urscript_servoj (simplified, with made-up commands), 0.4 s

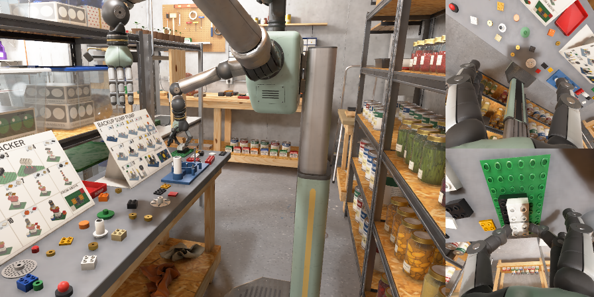R joints 82 41 -106 63 -73 -7 115, 601 -425 54, 0 -22 -98, 100 -1 0, 25, tips 0 -22 144, 23 79 145, 0 21 146, -23 79 145. L joints 154 53 -142 108 -84 33 -108, 464 387 398, 0 -1 -100, 54 -84 0, 126, tips 0 76 145, 23 -74 147, 0 -74 147, -23 -74 147. Torso joints 817. Base. Camera -94 1280 502, 25 -93 -25, -96 -26 1
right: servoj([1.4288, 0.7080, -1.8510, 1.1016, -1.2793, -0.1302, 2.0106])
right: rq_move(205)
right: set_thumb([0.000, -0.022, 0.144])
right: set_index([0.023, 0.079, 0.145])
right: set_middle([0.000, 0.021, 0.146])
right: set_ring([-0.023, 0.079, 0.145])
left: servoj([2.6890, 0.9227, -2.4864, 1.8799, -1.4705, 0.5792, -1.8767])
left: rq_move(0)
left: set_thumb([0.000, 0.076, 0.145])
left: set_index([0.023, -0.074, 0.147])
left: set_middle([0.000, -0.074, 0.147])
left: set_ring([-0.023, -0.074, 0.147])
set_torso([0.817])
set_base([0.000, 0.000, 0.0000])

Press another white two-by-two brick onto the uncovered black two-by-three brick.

right: servoj([1.4086, 0.6984, -1.8531, 1.0753, -1.2617, -0.1246, 1.9963])
right: rq_move(235)
right: set_thumb([0.000, 0.003, 0.133])
right: set_index([0.023, 0.078, 0.145])
right: set_middle([0.000, -0.016, 0.127])
left: servoj([2.6855, 0.9192, -2.4858, 1.8764, -1.4688, 0.5803, -1.8769])
set_base([0.000, 0.000, 0.0002])
